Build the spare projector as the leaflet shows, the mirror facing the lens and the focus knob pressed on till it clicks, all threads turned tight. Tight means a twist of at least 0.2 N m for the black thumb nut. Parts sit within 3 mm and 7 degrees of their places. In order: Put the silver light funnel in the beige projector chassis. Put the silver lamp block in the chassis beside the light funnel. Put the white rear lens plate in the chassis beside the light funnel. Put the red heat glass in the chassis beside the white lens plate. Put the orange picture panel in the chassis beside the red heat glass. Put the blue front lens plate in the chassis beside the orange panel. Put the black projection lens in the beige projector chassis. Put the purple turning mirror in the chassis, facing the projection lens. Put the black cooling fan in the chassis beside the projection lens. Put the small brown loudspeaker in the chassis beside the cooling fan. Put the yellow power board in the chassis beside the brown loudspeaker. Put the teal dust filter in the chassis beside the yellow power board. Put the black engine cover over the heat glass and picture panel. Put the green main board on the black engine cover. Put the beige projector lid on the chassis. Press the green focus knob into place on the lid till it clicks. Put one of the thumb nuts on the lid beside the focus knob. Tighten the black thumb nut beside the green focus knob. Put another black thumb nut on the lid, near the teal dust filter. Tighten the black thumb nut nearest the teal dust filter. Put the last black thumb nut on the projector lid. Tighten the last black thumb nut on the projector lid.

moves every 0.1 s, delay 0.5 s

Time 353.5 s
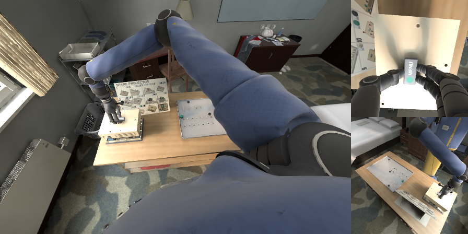C553 R396674380501600499511499401026t500477676i515526678m485526678e493542390 E474553

R500503499
hold
hold
hold
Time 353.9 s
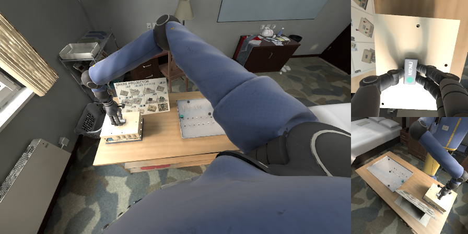C553 R396679379501600499511499401026t500477676i515526678m485526678e492543389 E474553

hold
hold
R499500498
R499502498500500499500
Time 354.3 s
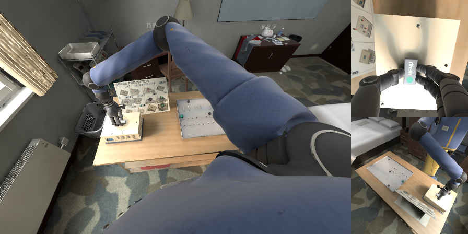C553 R396680379500600499511499401026t500477676i515526678m485526678e492544389 E474553

R499504498
R499503499
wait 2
R500499498
Rt500521492i500480493m500480494
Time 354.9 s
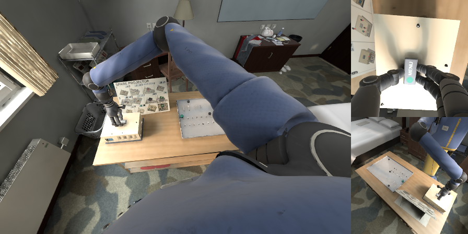C553 R396681379501600499511499401026t500477676i515526678m485526678e492545389 E474553

hold
R500499498500500499500
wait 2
R500500499t500511496i500490497m500490497
Rt500501500i500500501m500499500
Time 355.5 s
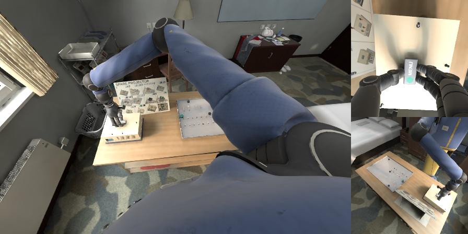C553 R396682379501600499511499401026t500477676i515526678m485525678e491546389 E474553

Rt500498500i500501500m500501500
Rt500497500i500503500m500503500
Rt500496500i500503499m500504500
Ri500504500m500504500
Rt500496500i500502500m500504500
